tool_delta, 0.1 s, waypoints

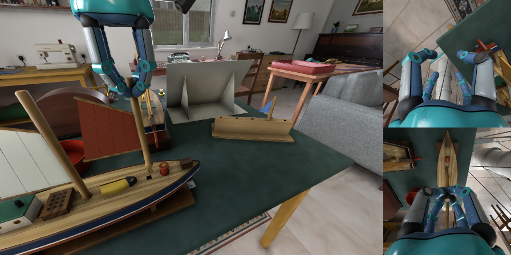R -89 61 208, -1 100 -1, -38 -1 -93, 4, tips 0 -9 122, 9 0 122, 0 9 122, -8 0 123. L -406 191 -28, 0 100 0, -54 0 84, 53, tips 0 33 123, 33 0 123, 0 -34 123, -33 0 123. Base. Head -28 32. Camera 337, 0 53 85, 100 0 0

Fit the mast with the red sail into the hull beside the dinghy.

R498503507500500501496t500527477i461501459m500461458r539501458 L500500500500500500499t500499499i500500500m500500500r500500500 B500500500 E503501
